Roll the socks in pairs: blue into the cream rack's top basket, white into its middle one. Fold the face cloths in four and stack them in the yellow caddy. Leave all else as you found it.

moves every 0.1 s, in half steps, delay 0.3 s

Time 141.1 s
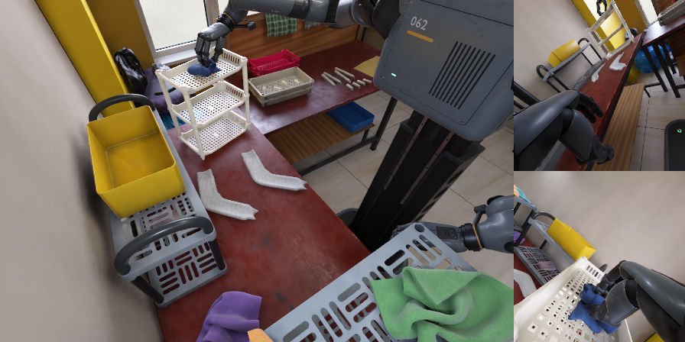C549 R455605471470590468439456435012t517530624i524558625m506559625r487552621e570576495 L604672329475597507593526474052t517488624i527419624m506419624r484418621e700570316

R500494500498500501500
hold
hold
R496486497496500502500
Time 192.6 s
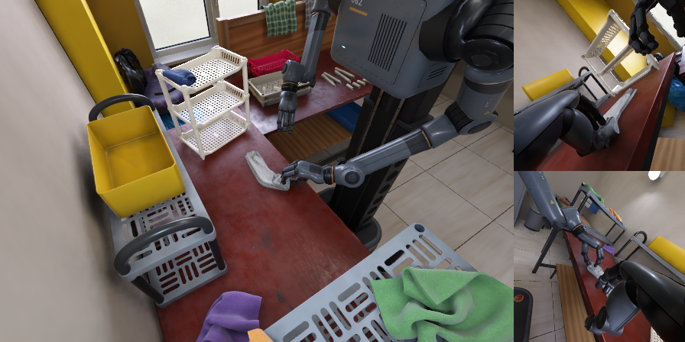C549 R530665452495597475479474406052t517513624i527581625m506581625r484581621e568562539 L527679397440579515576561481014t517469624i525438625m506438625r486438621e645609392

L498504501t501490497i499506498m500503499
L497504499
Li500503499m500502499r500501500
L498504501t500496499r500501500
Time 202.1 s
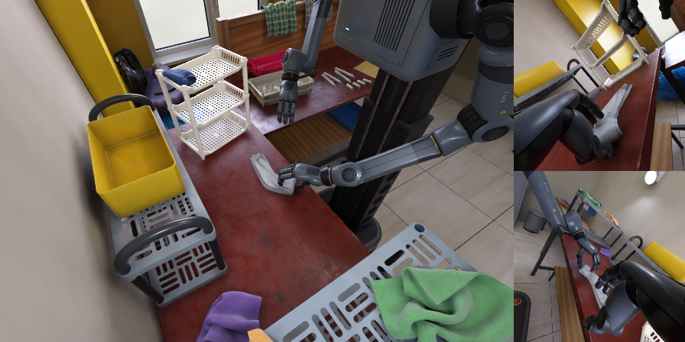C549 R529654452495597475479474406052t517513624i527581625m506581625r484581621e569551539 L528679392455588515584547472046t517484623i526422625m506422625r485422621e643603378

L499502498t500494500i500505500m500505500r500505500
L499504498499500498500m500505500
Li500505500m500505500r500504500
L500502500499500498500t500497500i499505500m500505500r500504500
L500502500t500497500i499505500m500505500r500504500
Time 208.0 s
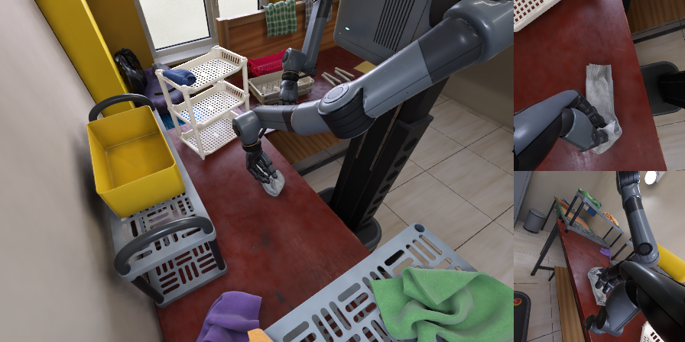C549 R529654452495597475479474406052t517513624i527581625m506581625r484581621e569551539 L510675395564560453548420464000t516464624i524448625m506448625r487452621e546578356

L497502513500520500500e504510518
L499502516500524500500e511518522
L500502513500520500500e512518519
L500500509500512500500e506510513
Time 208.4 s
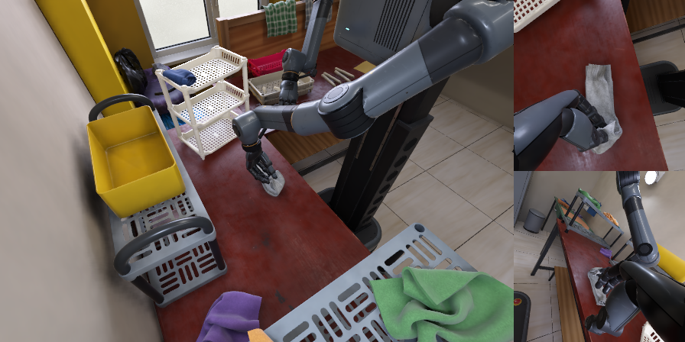C549 R529654452495597475479474406052t517513624i527581625m506581625r484581621e569551539 L510675395563560451548420463000t516464624i524448625m506448625r487452621e546578357

L499500503e503504505
hold
hold
hold
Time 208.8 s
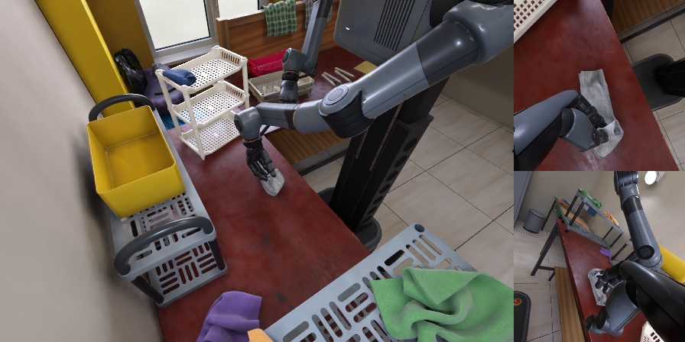C549 R529654452495597475479474406052t517513624i527581625m506581625r484581621e569551539 L510676398556560443542420457000t516464624i524448625m506448625r487452621e548582361

hold
L497502504510500511500
L494504505521500521500t501490496i500503498m500498499r499493502
L495502503526500525500t500509500i502482502m500482501r498482502
L495500503527500527500t500524500i503472500m500469501r497464501
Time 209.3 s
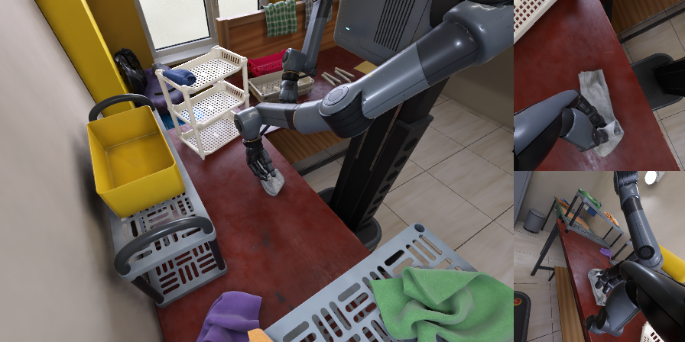C549 R529654452495597475479474406052t517513624i527581625m506581625r484581621e569551539 L509676398555561443542421456000t516464624i524448625m506448625r487452621e548582359

L497498504526500525500t500528500i503471499m500473499r497471500
L497498504528500524500t500520500i502482498r498484498
L496500504528500524500t500508499m500494499r499494498
L496500504526500525500r500498499
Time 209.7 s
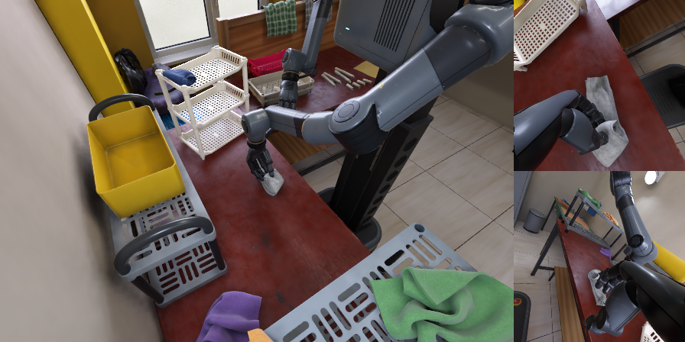C549 R529654452495597475479474406052t517513624i527581625m506581625r484581621e569551539 L508677399543578454554437444021t516471624i525434627m506433626r486435623e551582347

L497500504526500525500
L496500502528500524500
L496500502528498524500
L497500504526498525500
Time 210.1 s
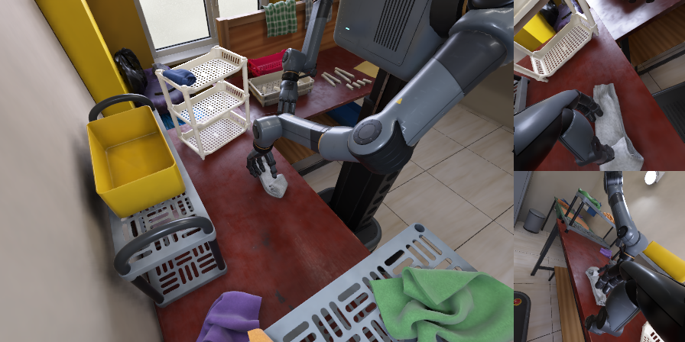C549 R529654452495597475479474406052t517513624i527581625m506581625r484581621e569551539 L506677401525593473565464433057t516490623i527416625m506416625r484417621e562585333

L497500504526500525500
L498500501525500523500
L502488499521500521500
L503476496519500520500
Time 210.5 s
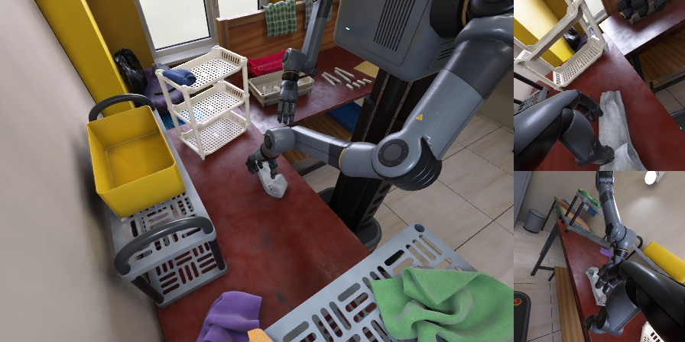C549 R529654452495597475479474406052t517513624i527581625m506581625r484581621e569551539 L505676403507600493569490428057t516490623i527416625m506416625r484416621e573589328

L503468496520500517500
L504468496520500517500
L512480483516496514500
L522494473512492512500
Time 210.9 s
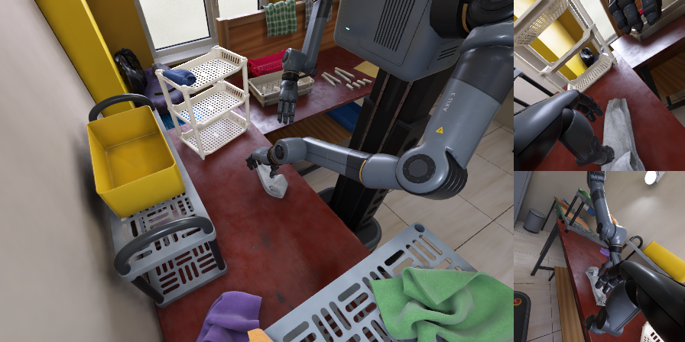C549 R529654452495597475479474406052t517513624i527581625m506581625r484581621e569551539 L505673403491599509569512428057t516490623i527416625m506416625r484416621e584592324

L527500469510490511500
L529498468510490511500
L528500466510490511500
L526500467510490511500
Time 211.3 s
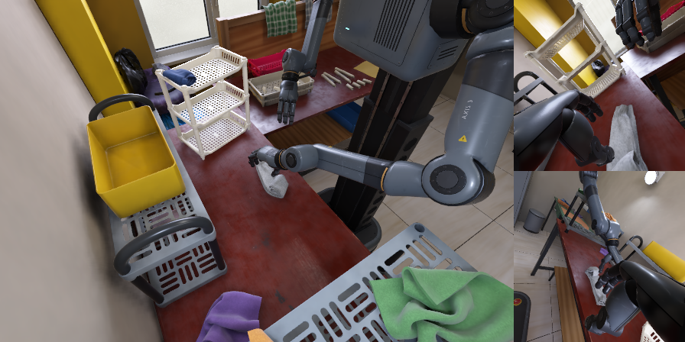C549 R529654452495597475479474406052t517513624i527581625m506581625r484581621e569551539 L507669400481597518569526432057t516490623i527416625m506416625r484416621e594594323

L527500469510490511500
L525500470507492510500
L517500480504496507500
hold
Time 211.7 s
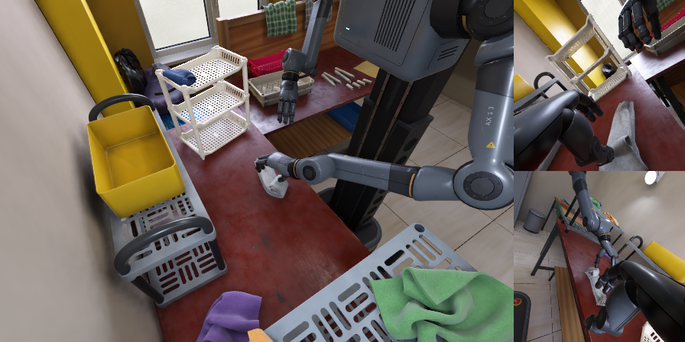C549 R529654452495597475480474406052t517513624i527581625m506581625r484581621e569551539 L512668394472593524571537440057t516490623i527416625m506416625r484416621e610596324

hold
L498502501
L500502500500498500500
L506502499504494503500
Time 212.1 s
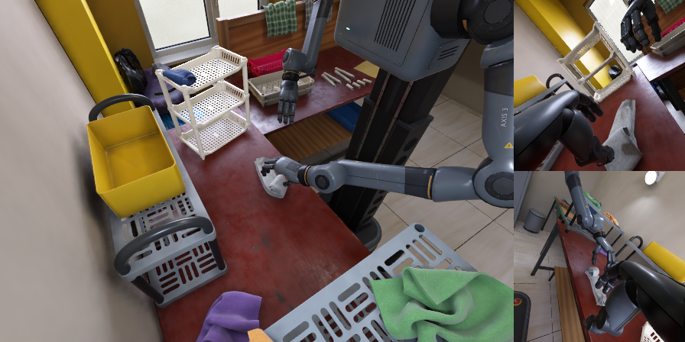C549 R530654452495597475480474406052t517513624i527581625m506581625r484581621e569551539 L516668390466591526571543444057t516490623i527416625m506416625r484416621e618596325

L512504496505488506500
L515508495507482510500
L519514493508476512500
L519520493507474514500
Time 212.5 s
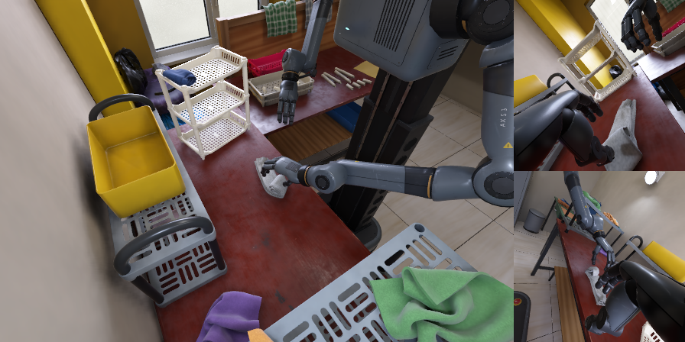C549 R529654452495597475479474406052t517513624i527581625m506581625r484581621e569551539 L516668390464590526572544447057t516490623i527416625m506416625r484416621e622598329

L518526496506476513500
L508530498504484507500
L500530500
L494524501
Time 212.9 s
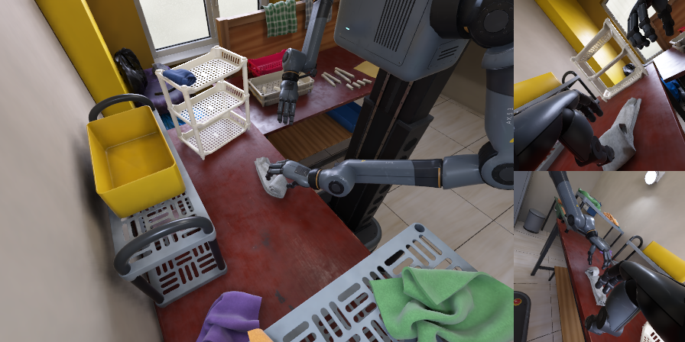C549 R530654452495597475479474406052t517513624i527581625m506581625r484581621e569551539 L520671388452584525575554462057t516490623i527416625m506416625r484416621e635603348

L494518501
L496508502
hold
L501502502
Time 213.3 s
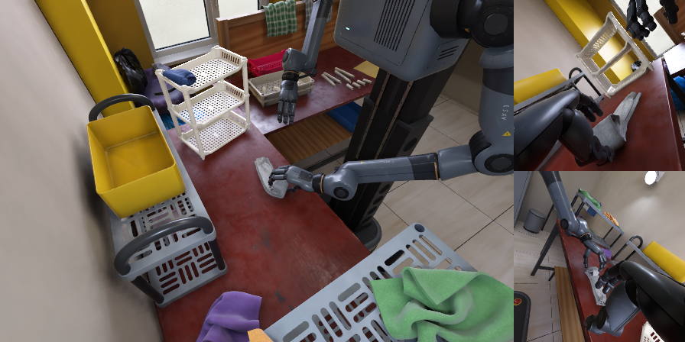C549 R529654452495597475480474406052t517513624i527581625m506581625r484581621e569551539 L520677388449583523576556466057t516490623i527416625m506416625r484416621e635605352

hold
Lt501497500i500503500m500503500r500503500
Lt501494500i500505500m500505500r500505500
L498504501m500505500
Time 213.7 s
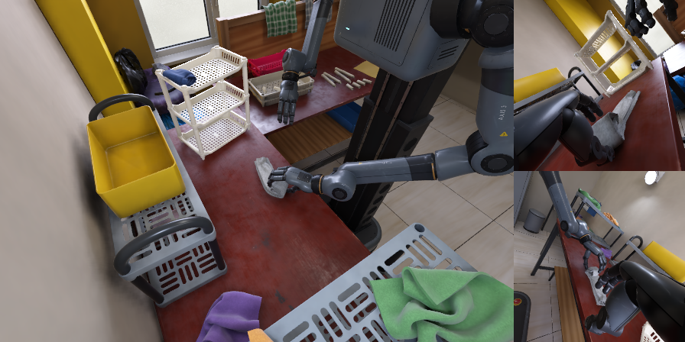C549 R530654452495597475479474406052t517513624i527581625m506581625r484581621e569551539 L519678389449583523576556466057t516489623i527416625m506416625r484416621e634605352

L498504501t500495500i500505500m500505500r500505500
L498502501t500496500i500505500m500505500r500505500
L498502501499500498500i500505500m500505500r500505500
L497504499t500497500i500505500m500506500r500505500
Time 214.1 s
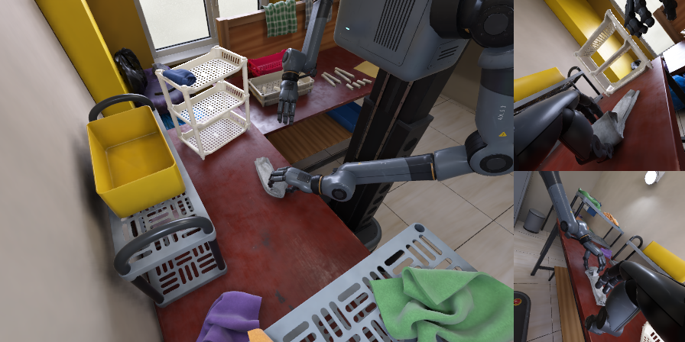C549 R529654452495597475479474406052t517513624i527581625m506581625r484581621e569551539 L519679389449583523576555466046t517484623i526421625m506421625r485421621e633605353

L498504501t500497500i500505500m500506500r500505500
L498504501499500498500t500497500i500505500m500506500r500505500
L498504501t500497501i500505500m500506500r500505500
L498504501t500497501i500505500m500506500r500506500
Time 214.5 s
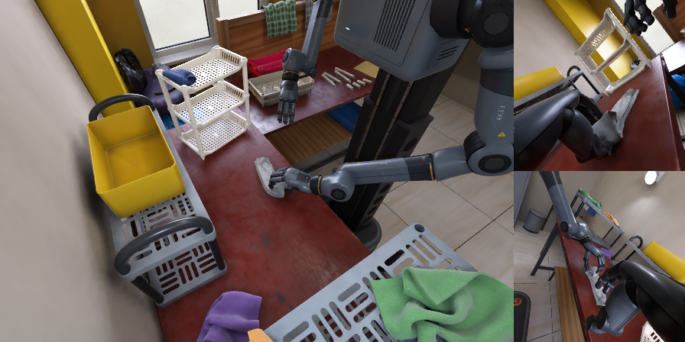C549 R529654452495597475479474406052t517513624i527581625m506581625r484581621e569551539 L519679389450584523576555466037t517480623i526427625m506427625r485427621e633605353

L498506501499500498500t500497500i500505500m500506500r500506500
Lt500495500i500505500m500506500r501506500
L498506501t500496500i500505500m500506500r501506500
L498506501499500498500t500496500i499505500m500506500r501506500
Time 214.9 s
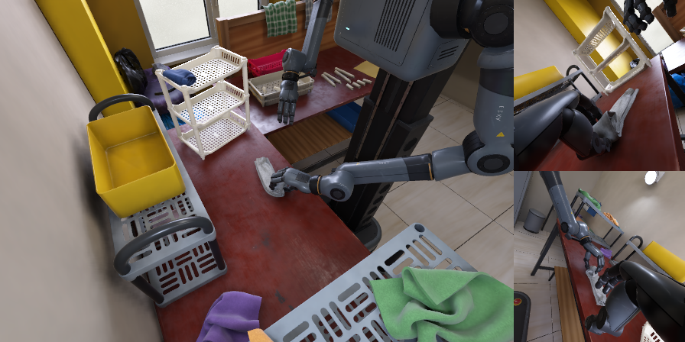C549 R530654452495597475480474406052t517513624i527581625m506581625r484581621e569551539 L519680389451584522577554465024t517475624i525433625m506436625r486434621e632606353

L498506501t500496500i499505500m500506499r501506500
Lt499497500i499506500m500506499r501506500
L497506499t499497500i499506499m500506499r501506500
L497506499499500498500t500496501i499506500m500505500r501506500
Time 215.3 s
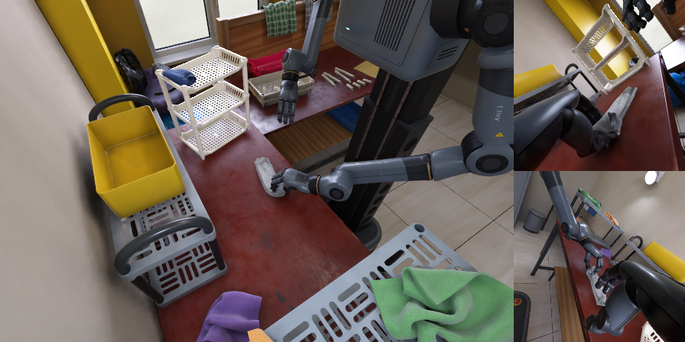C549 R529654452495597475480474406052t517513624i527581625m506581625r484581621e569551539 L518681389452585522578552465013t517470623i525438625m506441625r486441621e632606353

Lt500496500i499506499m500506499r501506499
L500508500t500501500i499507499m500507499r500506499
Li499508499m500503499
Lt500495499i500504499m500503498
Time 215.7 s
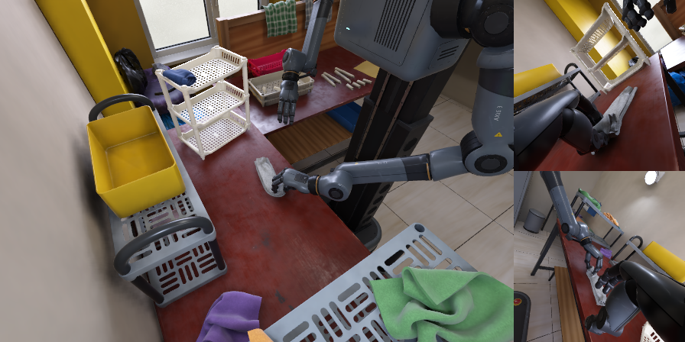C549 R530654452495597475480474406052t517513624i527581625m506581625r484581621e569551539 L518681389453585521578552465006t517467624i524443626m506445626r487448622e631606353

Lt501490498i500505497m500504497
Lt501486496i499507496m500505497
L499508498t502485496i499509496m500506497
hold
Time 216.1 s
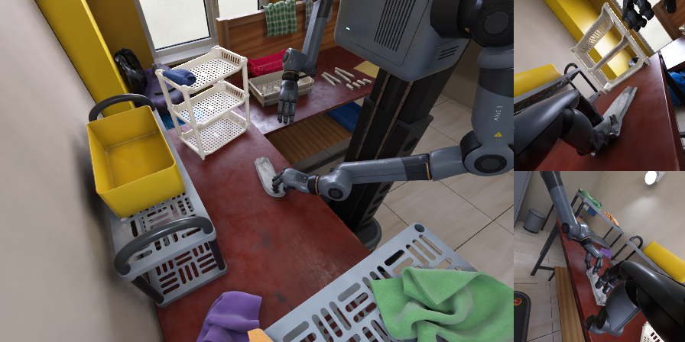C549 R530654452495597475480474406052t517513624i527581625m506581625r484581621e569551539 L518681389453585521578552465005t517467624i524445626m506446626r487452621e631606353

hold
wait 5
L502504490
L505504479
L509500469500504500500
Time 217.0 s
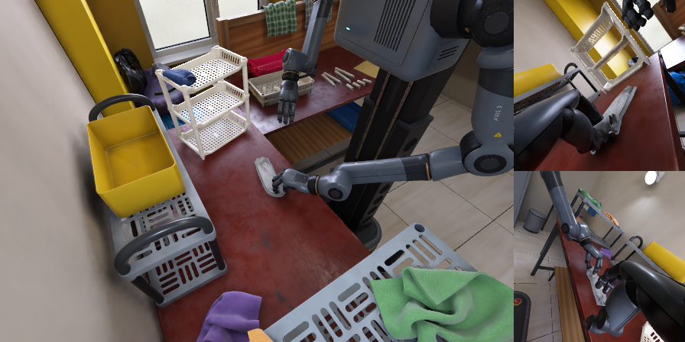C549 R530654452495597475479474406052t517513624i527581625m506581625r484581621e569551539 L518681389453585521578552465004t517465624i524444625m506445626r487452621e631606353

L510496462499508498500
L508486462498512496500
L502476468497518495500
L496468482492522488500
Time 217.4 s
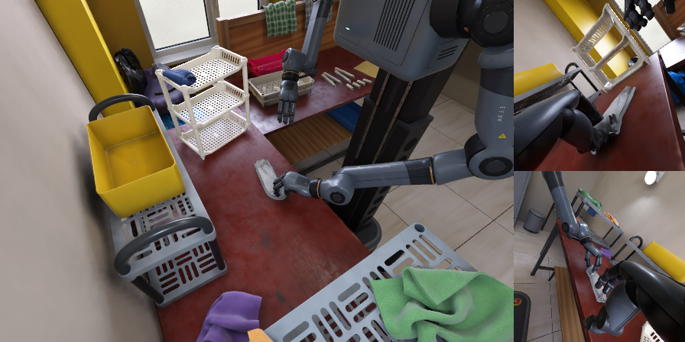C549 R529654453495597475479474406052t517513624i527581625m506581625r484581621e569551539 L519681385453586522577552463004t517465624i524444625m506445626r487452621e631605349

L492468493488522481500t501487496
L493474499487520478500
L492482502484518477500
L492486506482516478500
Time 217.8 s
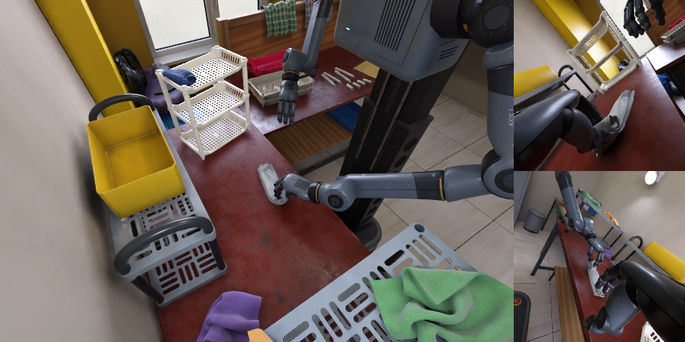C549 R530654452495597475480474406052t517513624i527581625m506581625r484581621e569551539 L520676379462590524575544451003t517465624i524444625m506446626r487453621e627599332

L492488511482516478500
L490490516480516477500
L488492517480514477500
L490492521480514477500e387448484
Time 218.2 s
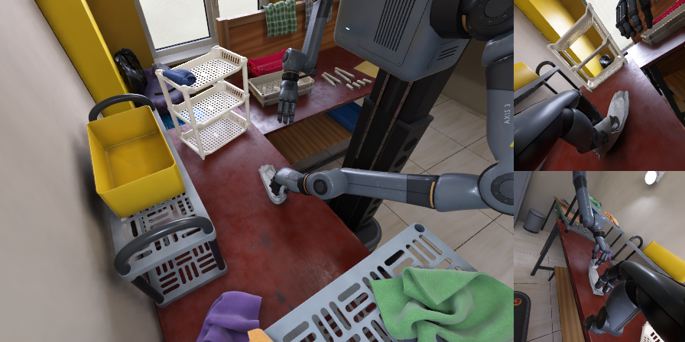C549 R529654452495597475479474406052t517513624i527581625m506581625r484581621e569551539 L519672380481597516574525437003t517465624i524445625m506446625r487453621e612589316

L492494520478514478500e386448496
L490496521476512478500
L490498521476512478500
L492498520476514478500
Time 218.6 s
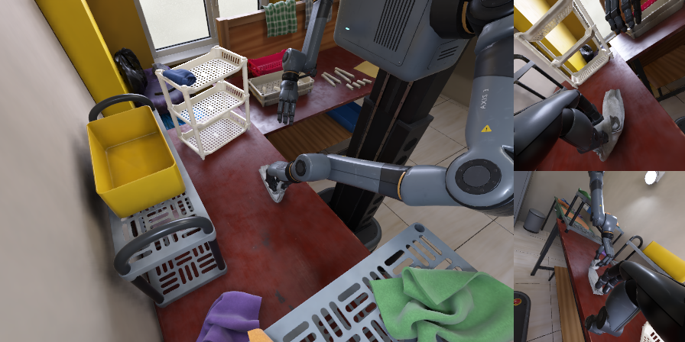C549 R529654452495597475479474406052t517513624i527581625m506581625r484581621e569551539 L517671383500600499568499427003t517465624i524445625m506447625r487453621e584576309

L493500517475514481500
L493500517475512481500
L491502518475512481500
L491504518475512481500e428474562
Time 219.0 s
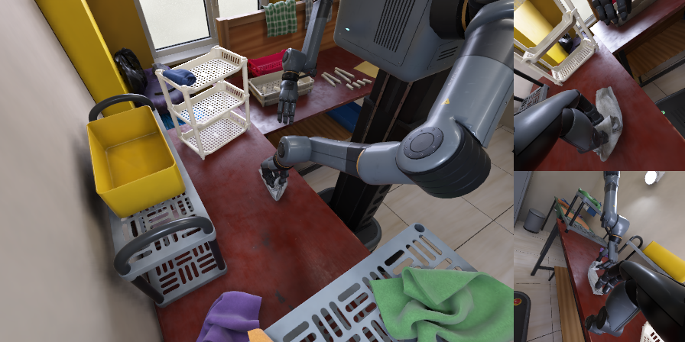C549 R529654452495597475479474406052t517513624i527581625m506581625r484581621e569551539 L516671386513598483561478423003t517465624i524445625m506447625r487453621e568570313

L494504519473512482500
L492504520471512483500
L495506521472512485500
L493506521472512485500
